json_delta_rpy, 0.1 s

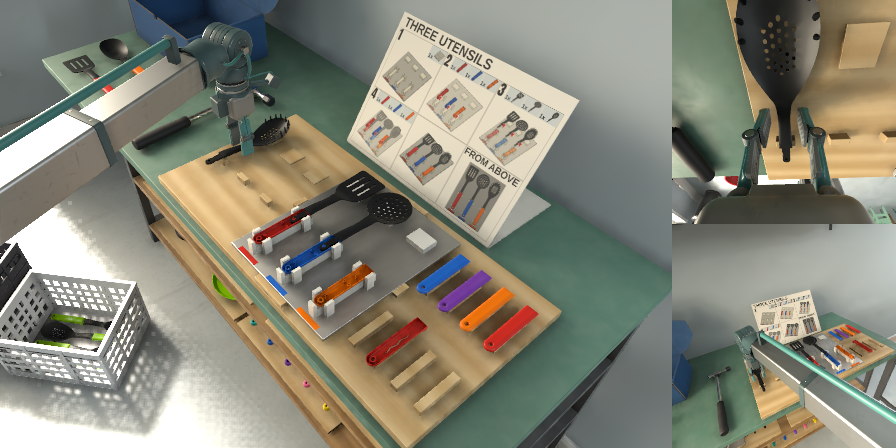R 887 279 43, 0 0 -100, -1 -100 0, 35. Base. Camera 433 -600 776, 44 54 -71, 77 -63 0

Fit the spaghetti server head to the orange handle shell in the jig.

{"arm": {"grip": 0.00}}
